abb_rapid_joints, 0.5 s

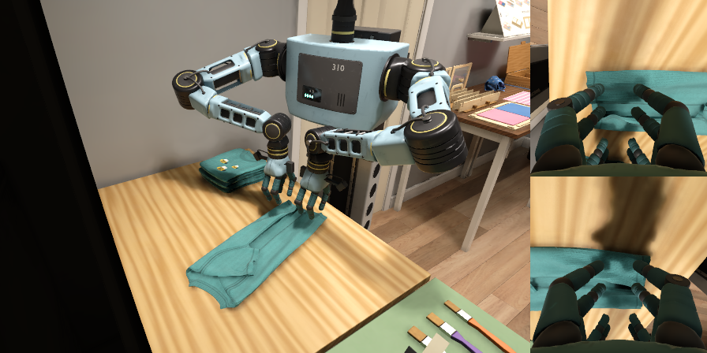R joints 75 33 -109 134 -119 77 105, 248 -59 70, -1 6 -100, -100 -1 1, 37, tips 18 -27 131, 19 27 131, -19 27 131, -19 -27 131. L joints 84 30 -117 135 63 -70 -68, 246 57 69, 0 -6 -100, 100 2 0, 38, tips 19 27 131, 19 -27 131, -19 -27 131, -19 26 131. Torso joints 720. Base. Camera 976 471 651, -68 -54 -50, -63 78 0
T_ROB_R: MoveAbsJ [74.8,33.3,-109.0,134.2,-119.2,76.9,104.9], vmax, fine, tool0;
T_ROB_R: g_MoveTo 37.1;
T_ROB_R: Set_thumb [18.4,-26.8,131.4];
T_ROB_R: Set_index [18.6,26.6,131.1];
T_ROB_R: Set_middle [-18.6,26.6,131.2];
T_ROB_R: Set_ring [-18.6,-26.9,131.2];
T_ROB_L: MoveAbsJ [84.0,29.6,-116.9,134.6,62.8,-70.1,-68.2], vmax, fine, tool0;
T_ROB_L: g_MoveTo 37.6;
T_ROB_L: Set_thumb [18.5,27.0,131.0];
T_ROB_L: Set_index [18.6,-26.7,131.2];
T_ROB_L: Set_middle [-18.6,-26.7,131.2];
T_ROB_L: Set_ring [-18.6,26.3,130.6];
Set_torso [720.0];
Set_base [0.0,0.0,0.0];

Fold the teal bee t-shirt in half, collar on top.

T_ROB_R: MoveAbsJ [73.8,32.2,-109.6,134.2,-120.7,77.1,106.5], vmax, fine, tool0;
T_ROB_R: Set_thumb [18.4,-27.5,131.6];
T_ROB_R: Set_middle [-18.6,27.0,131.3];
T_ROB_R: Set_ring [-18.6,-27.2,131.2];
T_ROB_L: MoveAbsJ [83.1,29.6,-117.9,135.5,60.9,-70.1,-66.8], vmax, fine, tool0;
T_ROB_L: g_MoveTo 37.5;
T_ROB_L: Set_thumb [18.5,26.8,131.1];
T_ROB_L: Set_index [18.6,-26.7,131.1];
T_ROB_L: Set_middle [-18.6,-26.7,131.1];
T_ROB_L: Set_ring [-18.6,26.7,130.7];
